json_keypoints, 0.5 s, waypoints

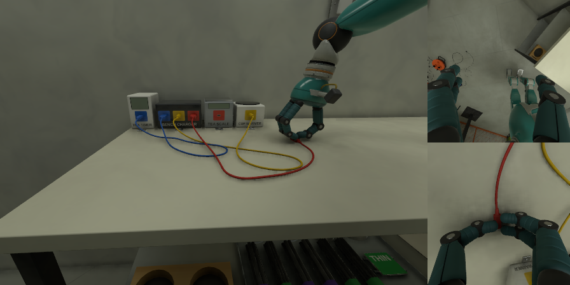R 415 -474 7, 11 16 -98, 41 89 19, 3, tips 0 -10 128, 12 10 131, -12 10 132. L 521 314 336, 0 0 -100, 0 -100 0, 126, tips 0 75 145, 12 -74 147, -12 -74 147. Base. Head -34 20. Camera 168 -52 154, 78 -53 -34, -56 -83 0
{"right": {"points": [401.8, -492.4, 124.9, 409.8, -484.0, 4.9, 419.4, -463.3, 9.2], "thumb": [0.0, -9.9, 128.2], "index": [11.5, 10.5, 131.5], "middle": [-11.5, 10.4, 131.5]}, "left": {"points": [520.8, 314.5, 456.1, 520.9, 241.4, 336.1, 520.8, 387.5, 336.1], "thumb": [0.0, 75.1, 145.4], "index": [11.5, -74.1, 146.5], "middle": [-11.5, -74.1, 146.5]}, "base": [0.0, 0.0, 0.000], "head": [-0.600, 0.343]}

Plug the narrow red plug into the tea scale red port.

{"right": {"points": [385.2, -459.7, 120.9, 403.1, -477.0, 2.8, 415.9, -456.6, 4.3], "thumb": [0.0, -11.8, 130.9], "index": [11.5, 9.5, 130.5], "middle": [-11.5, 9.5, 130.5]}, "left": {"points": [521.0, 314.3, 456.1, 521.0, 241.2, 336.1, 521.0, 387.3, 336.1]}, "base": [0.2, -0.1, 0.000]}
